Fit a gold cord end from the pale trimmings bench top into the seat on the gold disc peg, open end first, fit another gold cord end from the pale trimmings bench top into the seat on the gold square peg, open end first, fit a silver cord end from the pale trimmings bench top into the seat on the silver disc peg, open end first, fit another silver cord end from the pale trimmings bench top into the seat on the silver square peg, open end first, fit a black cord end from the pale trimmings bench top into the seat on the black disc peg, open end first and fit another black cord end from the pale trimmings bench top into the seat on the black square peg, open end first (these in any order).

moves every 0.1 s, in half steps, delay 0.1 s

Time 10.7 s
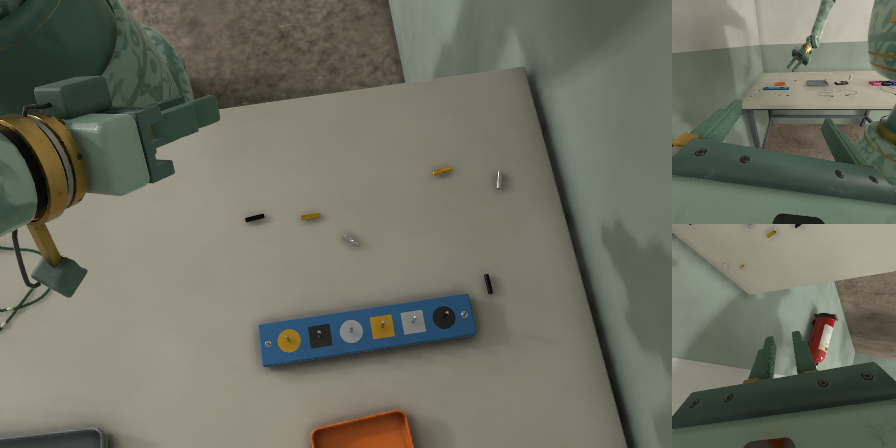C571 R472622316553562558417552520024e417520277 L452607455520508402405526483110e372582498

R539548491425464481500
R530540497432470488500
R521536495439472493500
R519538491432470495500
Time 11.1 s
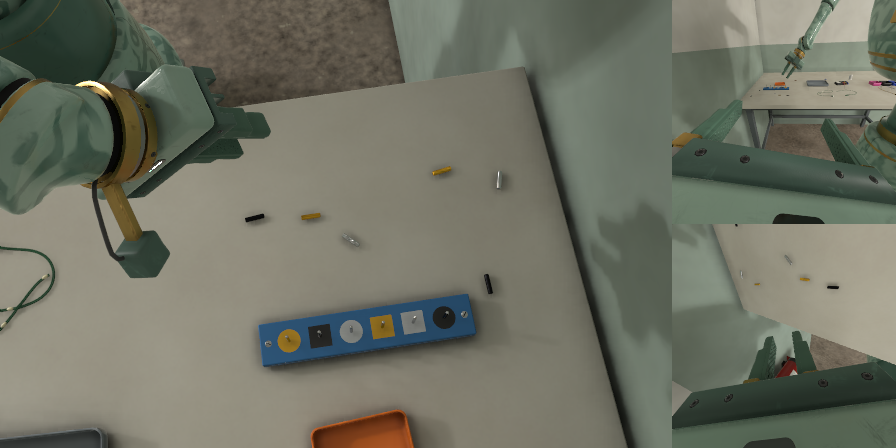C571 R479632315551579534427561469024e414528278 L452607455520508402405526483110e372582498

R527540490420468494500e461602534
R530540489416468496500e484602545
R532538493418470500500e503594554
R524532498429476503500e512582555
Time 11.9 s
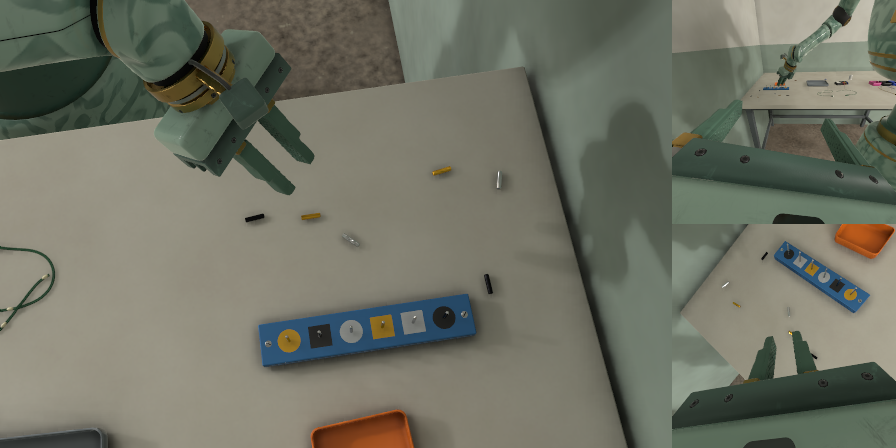C571 R488646311549583474450502413024e409561293 L452607455520508402405526483110e372582498

R502504501
R498502499500500500500
hold
hold
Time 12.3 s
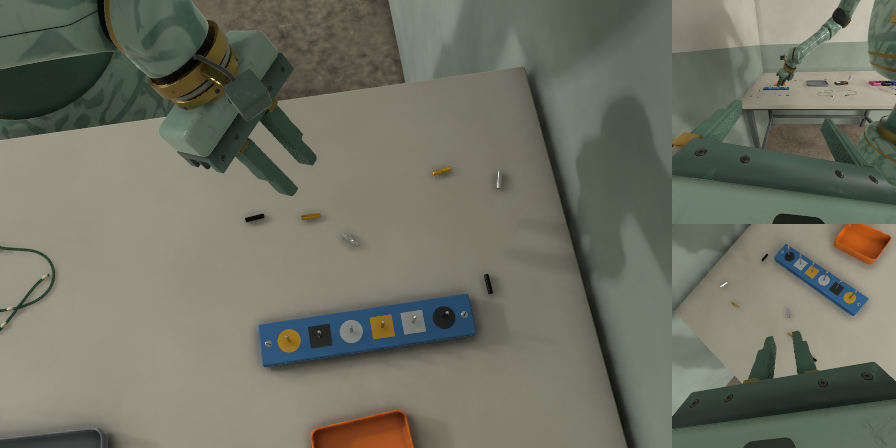C571 R488646312550582472451500413024e409563295 L452607455520508402405526483110e372582498

hold
L500498500
hold
R500498500e500504493 Le495512504
Re501508488 Le493520507
Re501510486 Le490524510
Re501510486 L500496500e493524510
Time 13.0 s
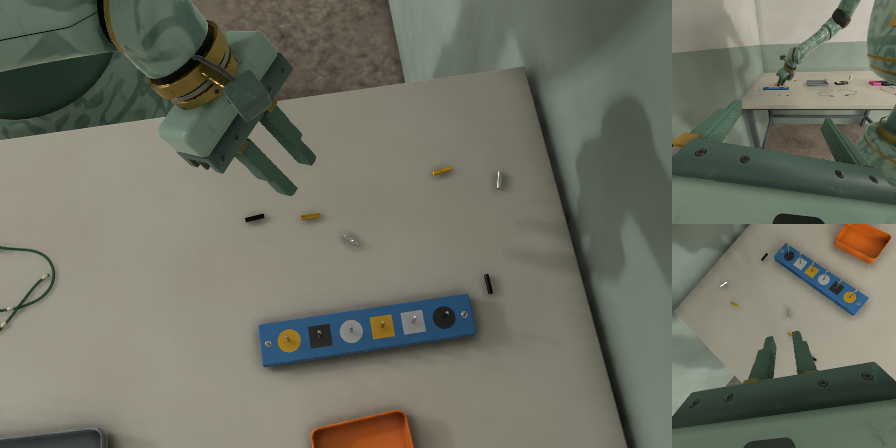C571 R488646312550582472451500413024e409564294 L452608455520509402405526483110e371584498

Re502512484 Le492530511
Re503514482 Le492534511
R500498500e503514482 Le493536513
Re504514481 L500496500e493536513
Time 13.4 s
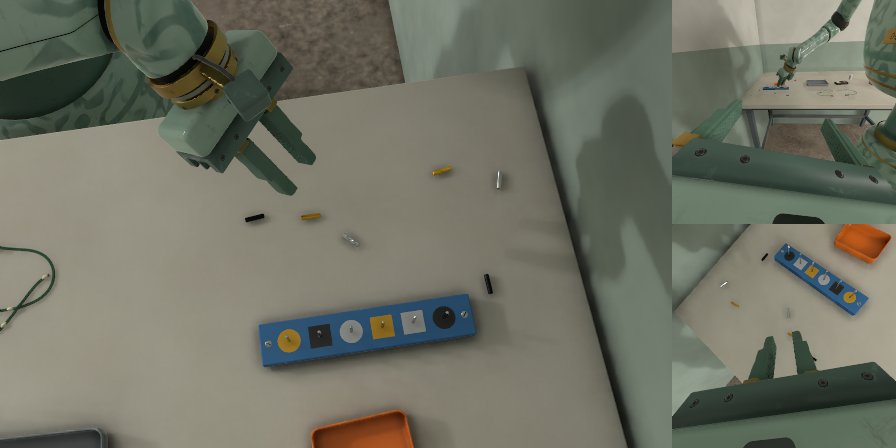C571 R488646312550582472451500413024e409566291 L452607455520509402405526483110e369590501

Re504514481 Le494538515
Re506514482 Le495538516
Re508512481 Le497538515
Re508510481 Le499538514
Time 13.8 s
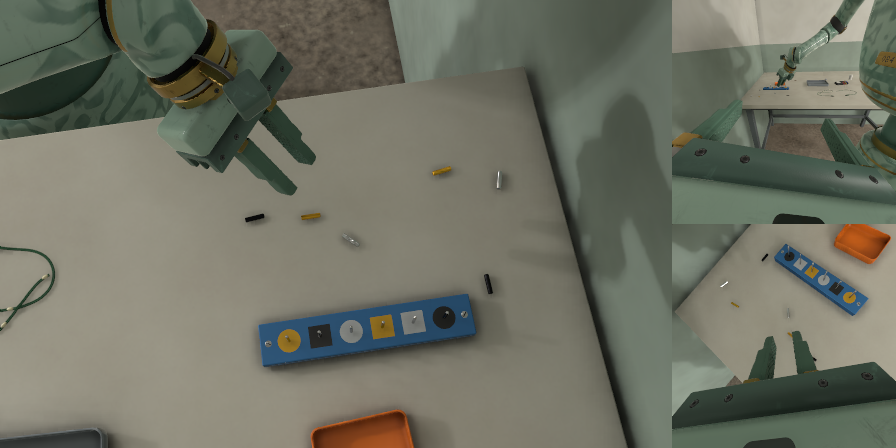C571 R488646312550582472451500413024e410569287 L452607455520509402405526483110e368598504

Re510508483 Le499538514
Re512506484 L500500500e501538516
R501500498e515502483 Le501536516
Re513500485 Le502534514
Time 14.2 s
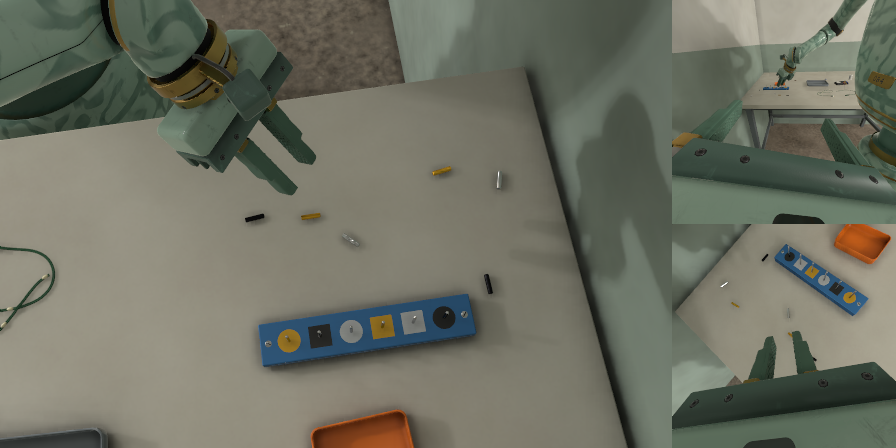C571 R488646312550582472451500413024e412571283 L452607455520509402405526483110e368605507

Re514498488 Le503530512
Re514496491 L499500502e503524510
R500500500e513494492 Le503520507
Re511496495 Le504516505
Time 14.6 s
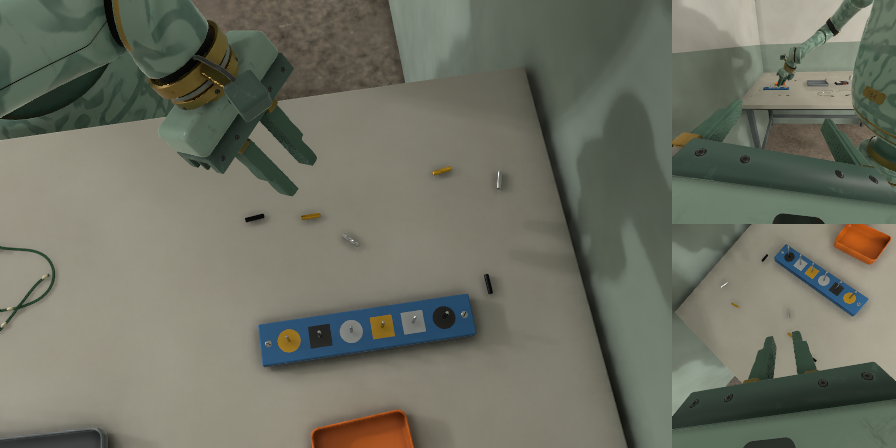C571 R488646312550582472451500413024e416570280 L452607455520509402405526483110e368613510

R498502499
Re504498498 L500502500e502508504
hold
hold
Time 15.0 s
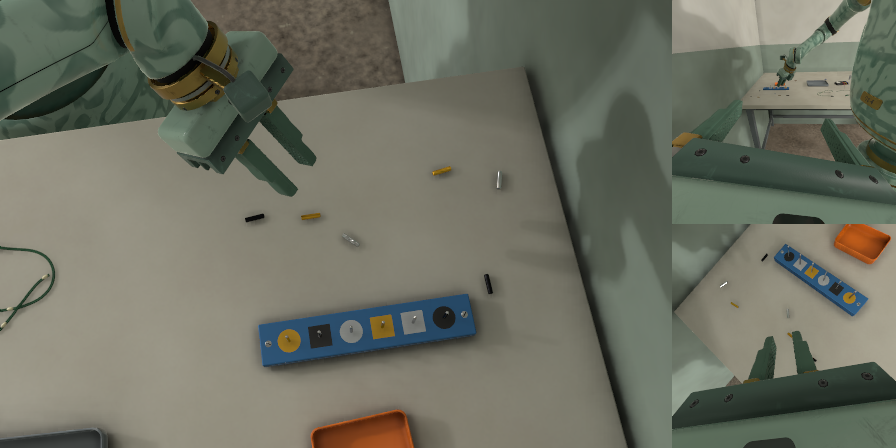C571 R488646312550582472451500413024e417569279 L452607455520509402405526483110e369615511

L500498500
hold
hold
R497500500498494513500
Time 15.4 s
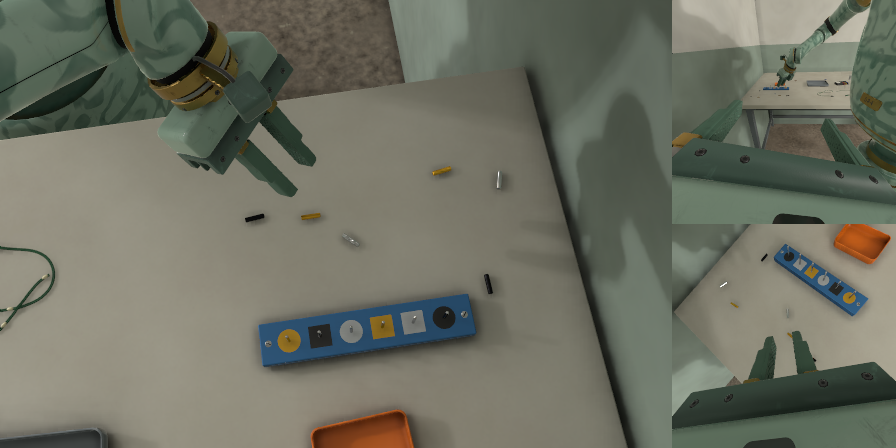C571 R488646312550582472451500413024e417569279 L452607455520508402405526483110e369614511

R494500498493488530500
R491504496492482546500
R486508495494476560500
R485510497498470570500
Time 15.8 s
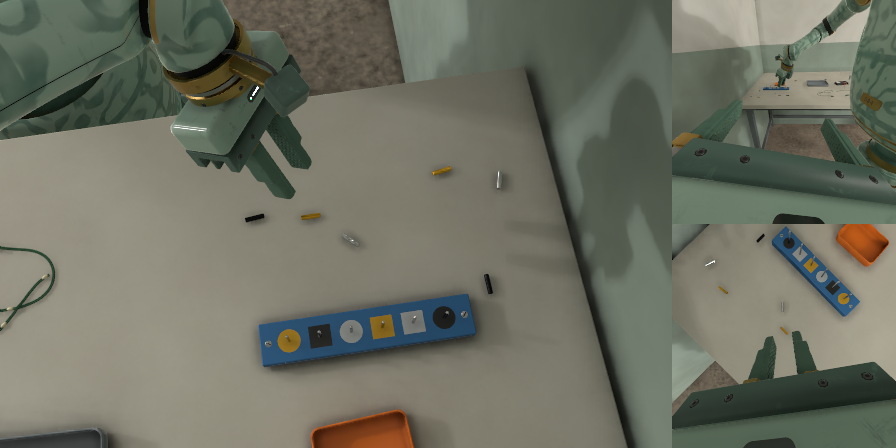C571 R486647311527592472465482408024e422570281 L452607455520508402405526483110e369614511

R484512498502466576500
R481516499509464576500
R481518499515464575500
R482520497518466570500
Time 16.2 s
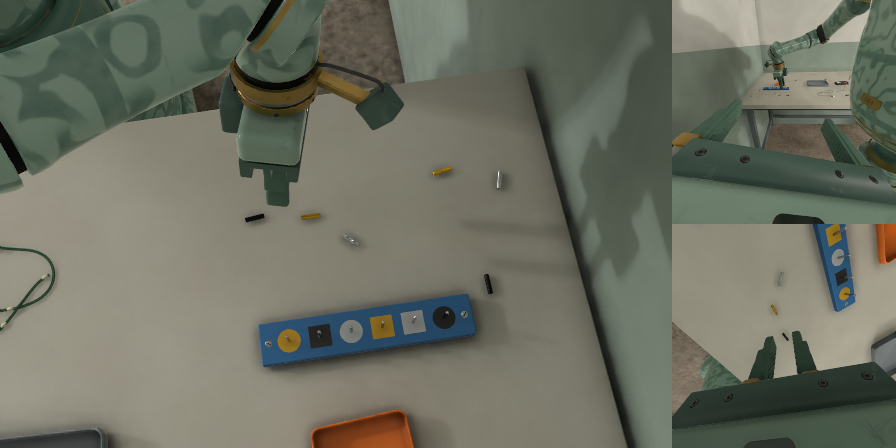C571 R483650310488597477496476403024e428578286 L452607455520508402405526483110e369614511

R482522497520470564500
R482524497520476551500
R484522498516484539500
R488518499511490523500
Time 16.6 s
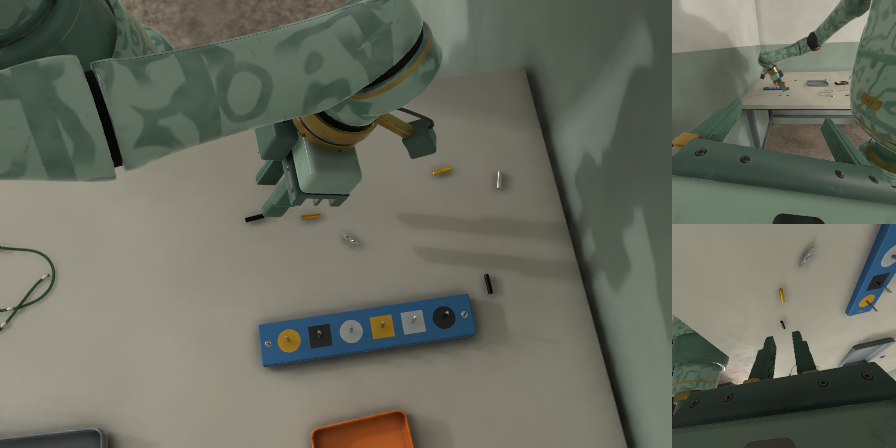C571 R480655309452586484523495403024e439587297 L452607455520508402405526483110e369614511

R494514498505496511500
R497508498
R498504499
hold
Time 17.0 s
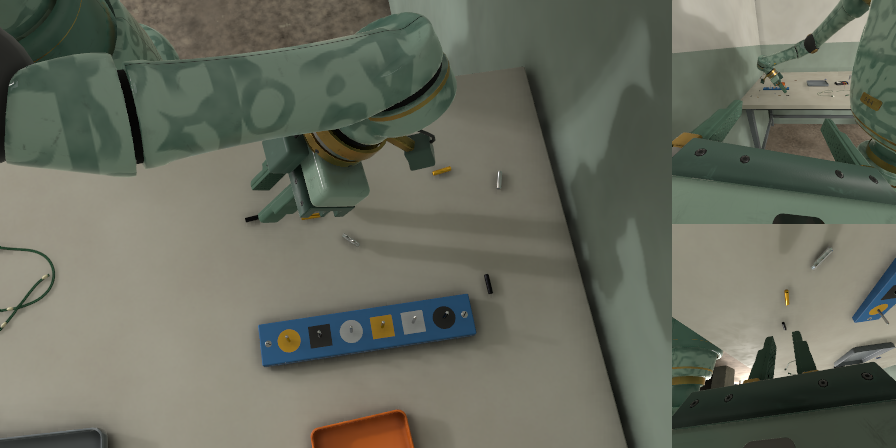C571 R479658309446583485526500403024e442589301 L452607455520508402405526483110e369614511

hold
hold
R491514496
R483530493500502500500
R483532493
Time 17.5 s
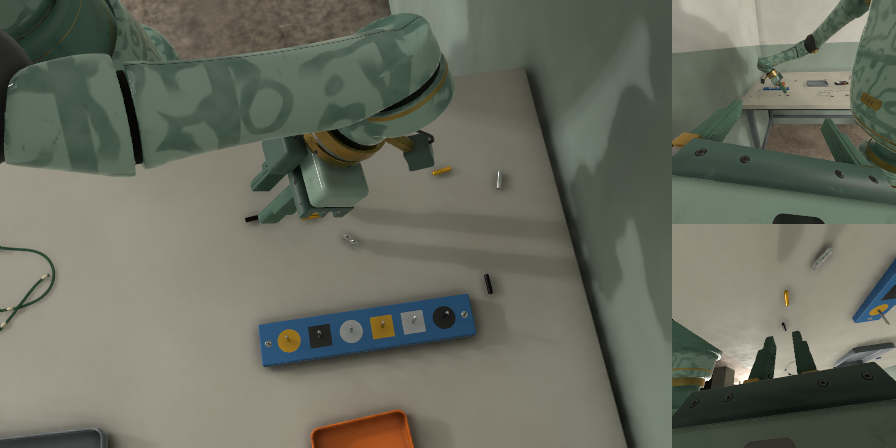C571 R478659309446583485526500403024e441590301 L452607455520508402405526483110e369614511

R488526496
R496516499
R500510500
R500504500
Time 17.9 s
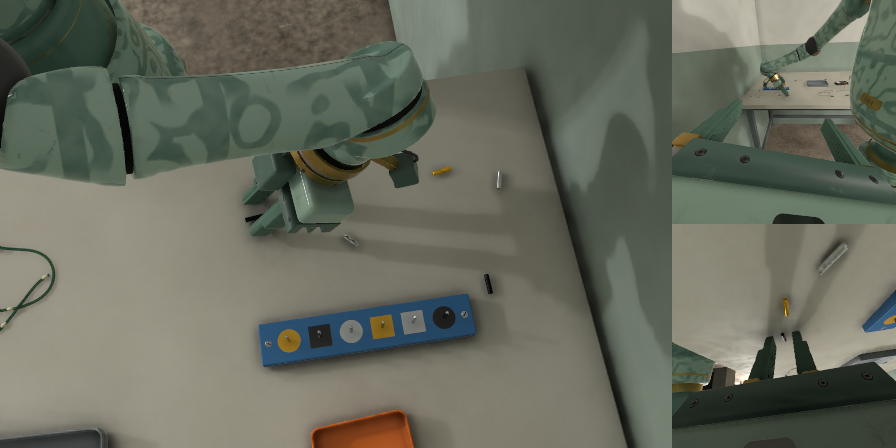C571 R476664308445583486525500403025e440593302 L452607455520508402405526483110e369614511

hold
hold
R500504500498500499476
hold
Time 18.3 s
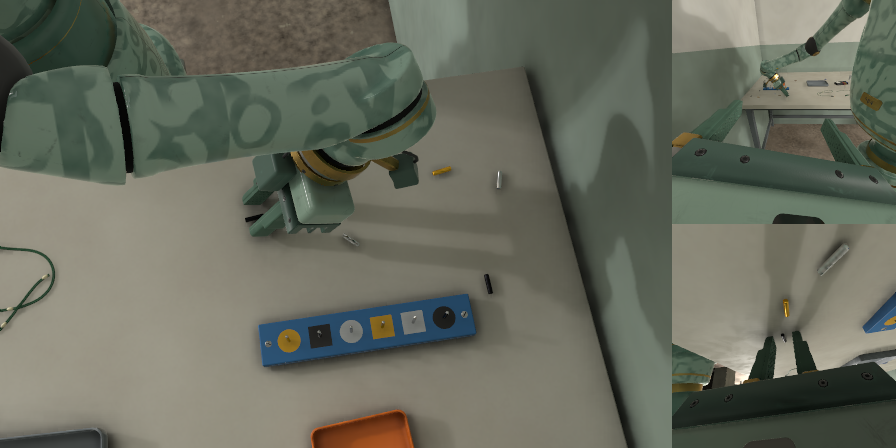C571 R476664308445583486525500403025e440593302 L451607455520508402405526483110e369614511

hold
hold
hold
hold
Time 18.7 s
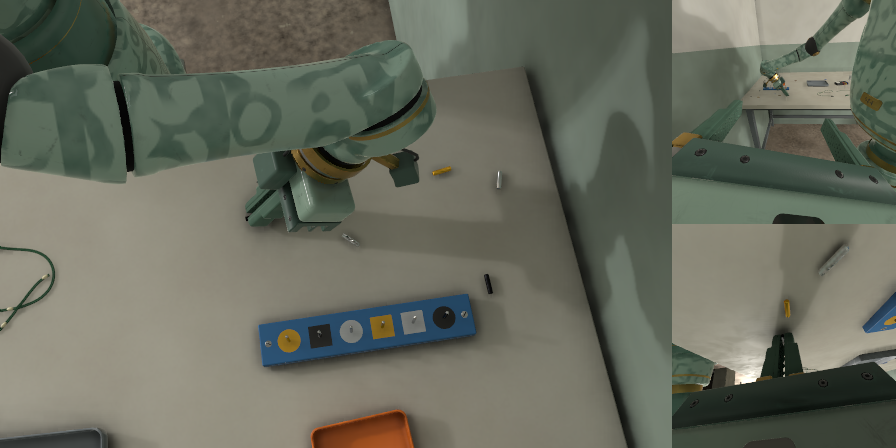C571 R476664308446583485525500403004e440593303 L452607456520508402405526483110e369614511

R498496499
R500488497498500499500e495498494
R507472493493504493500e493488485
R521460488483510483500
R541454478468518469500
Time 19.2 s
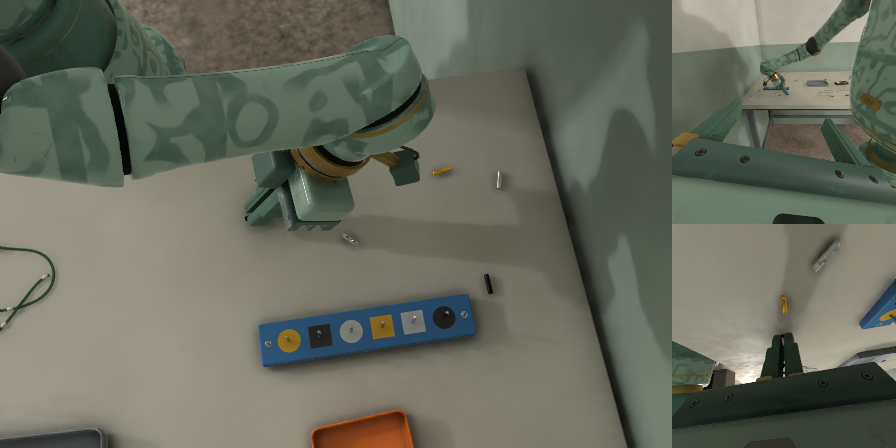C571 R476662307447584484524497403004e439592301 L452607455520508402405526483110e369615511

R558458468457526454500
R569460459450532439500
R573466457450534429500
R579472456456536421500
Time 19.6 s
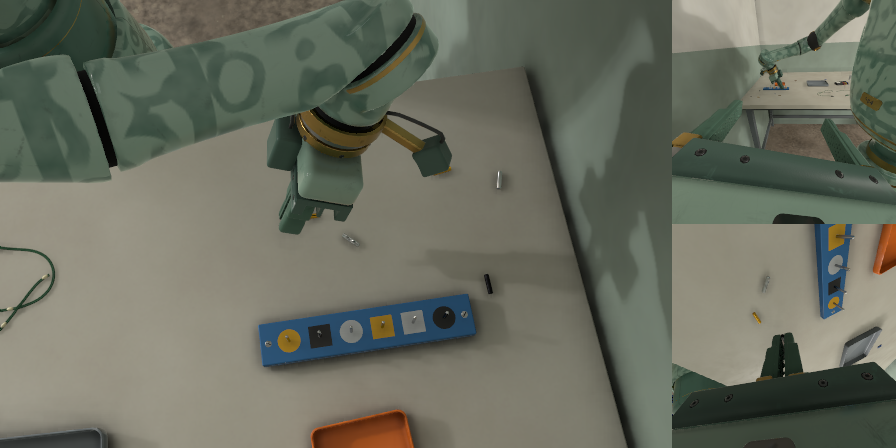C571 R487653301470589467501465406004e438586296 L452607455520508402405526483110e369614511

R580476454464536417500
R580482454472534413500
R577486455476530411500
R576494456484526409500
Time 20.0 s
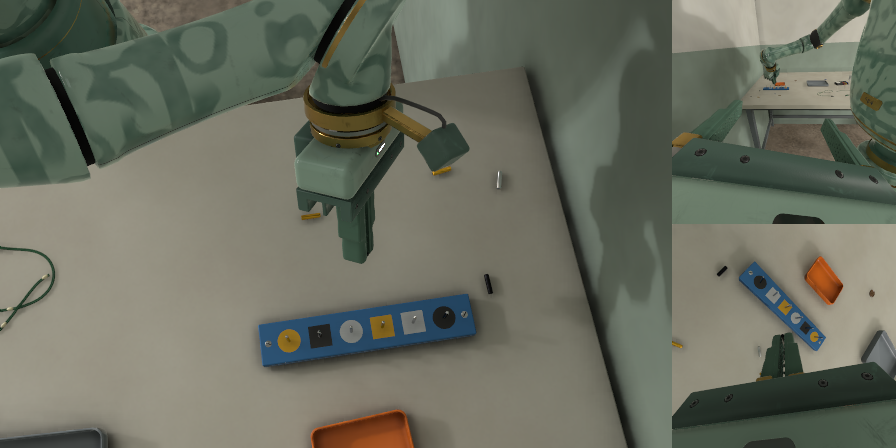C571 R504648292510583445453456424004e435584293 L452607455520508402405526483110e369614511

R571500460490520414500
R558510468496514430500
R541520478499508447500
R522520486499504467500
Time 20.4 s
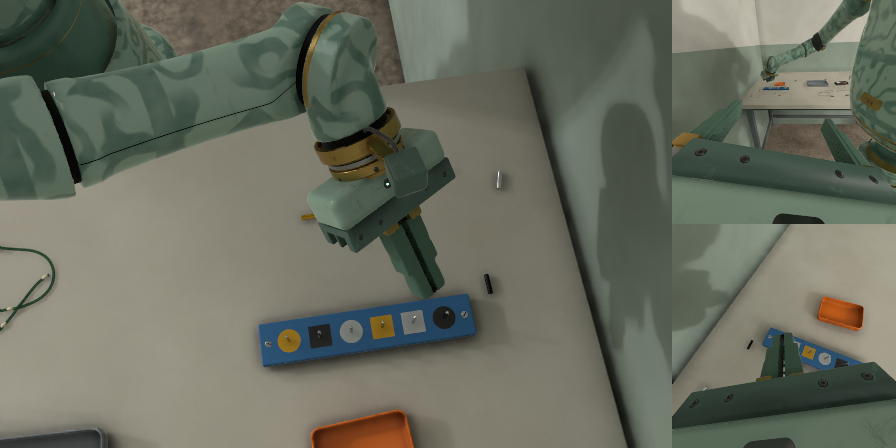C571 R519648284543563435424488437004e432588294 L452607455520508402405526483110e369614511

R507518493499500484500
R500512497501500496500
hold
R498502499
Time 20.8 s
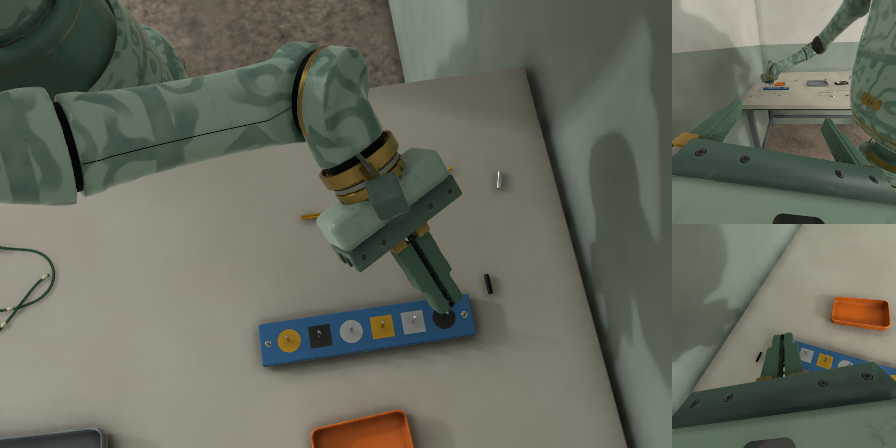C571 R522651282551556435421500438004e431591296 L452607455520508402405526483110e369614511

hold
R500500500
hold
R500500500
R498506499
R500512497
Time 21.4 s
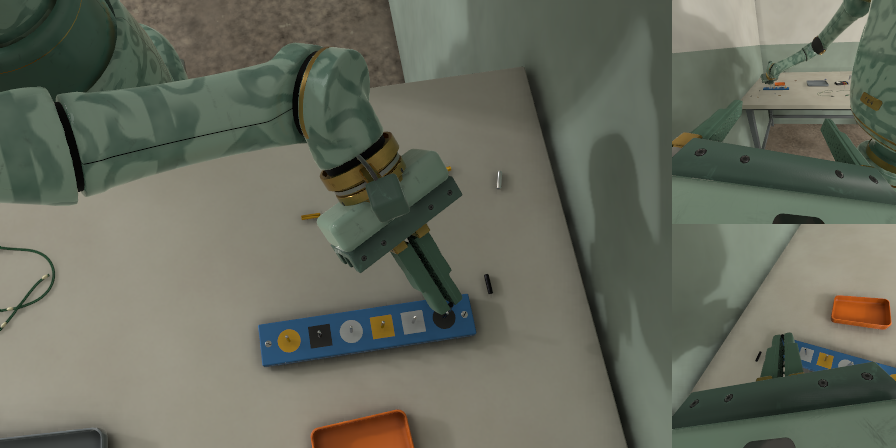C571 R522652282551556435421500438004e432592296 L452607455520508402405526483110e369614511

R500512500
R502508501
R500506500
R500506500
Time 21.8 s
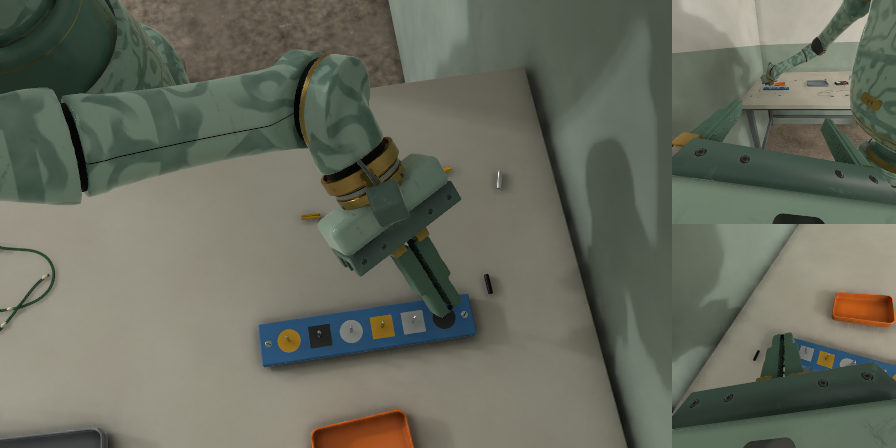C571 R522654282551556435421500438004e432593297 L452607455520508402405526483110e369614511

hold
hold
hold
hold
R500506500
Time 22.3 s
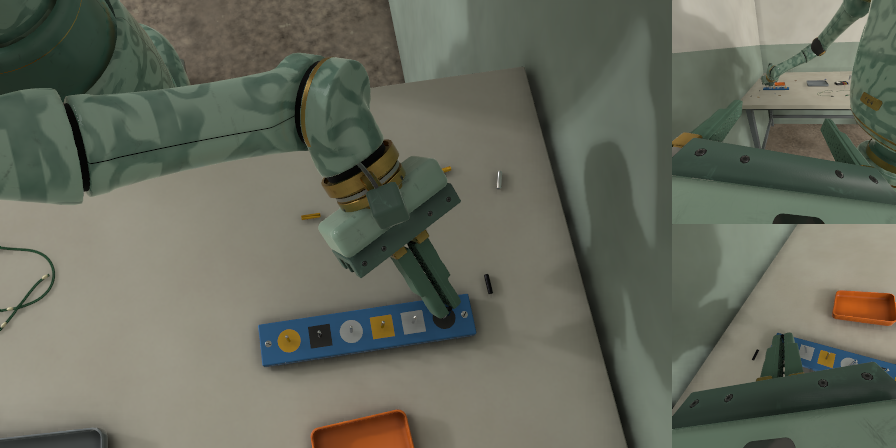C571 R522655282551556435421500438004e432593298 L452607455520508402405526483110e369614511

R500514500
R500516500
R499514502
R499512502
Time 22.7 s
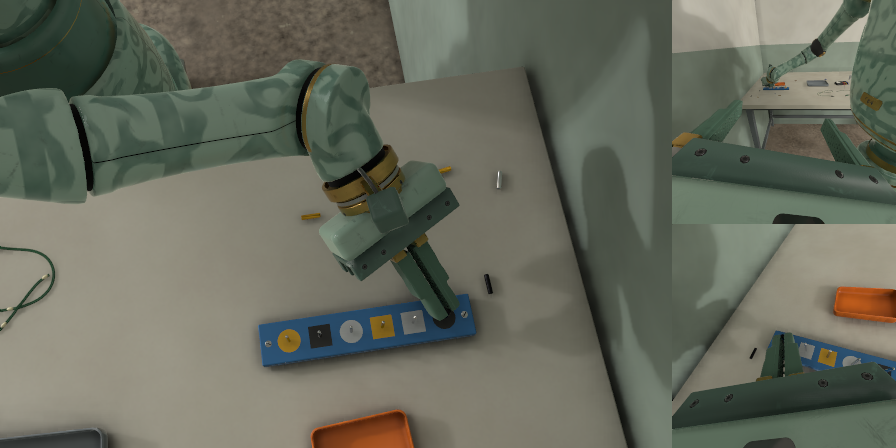C571 R522658282551556435421500438004e432594299 L452607455520508402405526483110e369614511

R500508500
R500504500
hold
hold
R499504502500500500510
